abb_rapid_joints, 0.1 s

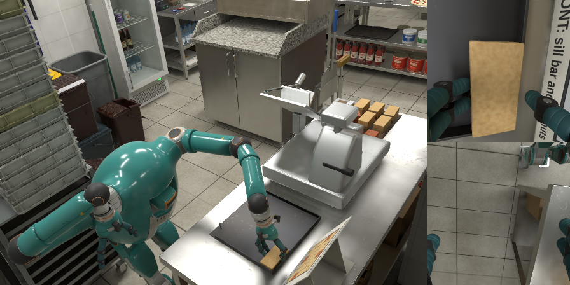R joints 134 118 -66 128 131 -115 -40, 271 -359 262, 0 0 -100, 0 100 0, 126, tips 0 -75 146, 12 74 147, -12 74 147. L joints 120 33 -91 64 -86 70 47, 654 5 39, 26 -5 -96, 95 -18 26, 58, tips 0 38 145, 12 -38 146, -12 -38 146. Torso joints 403. Base. Camera 1067 -822 1190, -50 66 -56, 84 53 -12
T_ROB_R: MoveAbsJ [134.0,117.6,-65.9,128.1,131.0,-114.8,-40.2], vmax, fine, tool0;
T_ROB_R: g_MoveTo 126.1;
T_ROB_R: Set_thumb [0.0,-74.9,145.6];
T_ROB_R: Set_index [11.5,73.7,146.7];
T_ROB_R: Set_middle [-11.5,73.7,146.7];
T_ROB_L: MoveAbsJ [120.4,33.0,-91.1,64.3,-86.4,70.1,47.2], vmax, fine, tool0;
T_ROB_L: g_MoveTo 58.4;
T_ROB_L: Set_thumb [0.0,37.7,145.2];
T_ROB_L: Set_index [11.5,-37.8,146.4];
T_ROB_L: Set_middle [-11.5,-37.7,146.4];
Set_torso [403.3];
Set_base [0.0,0.0,0.0];

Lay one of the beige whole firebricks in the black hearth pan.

T_ROB_R: Set_index [11.5,73.6,146.8];
T_ROB_L: MoveAbsJ [120.3,32.6,-91.0,63.5,-86.4,70.0,46.7], vmax, fine, tool0;
T_ROB_L: g_MoveTo 56.9;
T_ROB_L: Set_thumb [0.0,37.3,145.3];
T_ROB_L: Set_index [11.5,-35.8,146.4];
T_ROB_L: Set_middle [-11.5,-35.9,146.4];
Set_base [-0.1,-0.1,0.0];
